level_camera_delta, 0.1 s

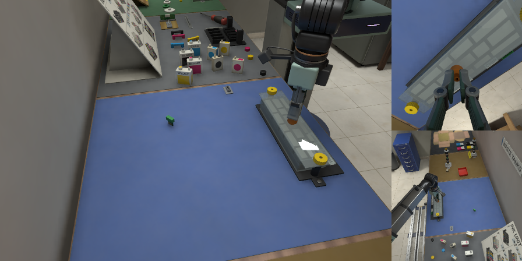R 225 401 512, 0 100 0, 51 0 86, 8. Base. Camera 480, -2 66 75, 100 2 0

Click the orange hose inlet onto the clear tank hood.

R500511500500500500498
